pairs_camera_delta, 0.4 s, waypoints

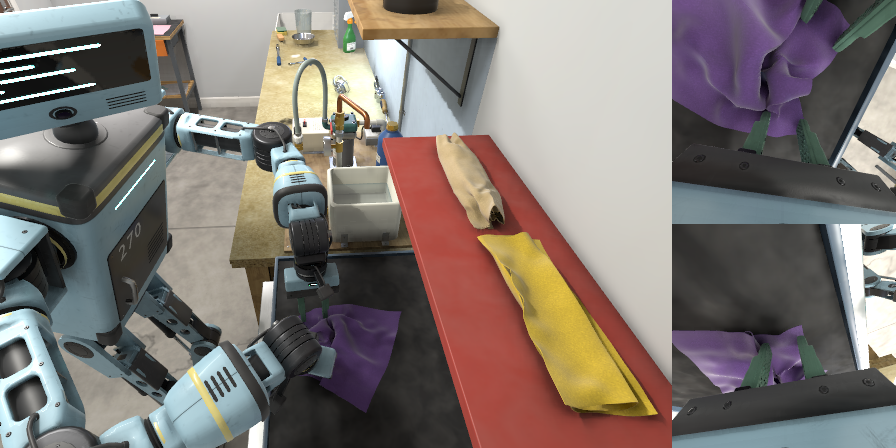R -50 284 776, 8 46 88, -97 -17 18, 36. L -49 202 868, 2 85 53, -99 10 -13, 38. Base. Camera 746, 0 -74 -67

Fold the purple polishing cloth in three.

R: position x=+0 y=+1 z=+1 rotation rx=-0.1 ry=-0.1 rz=+0.1 grip=-8 | L: position x=+0 y=+1 z=+1 grip=-10 | base forward=+0 left=+0 turn_left=+0.0
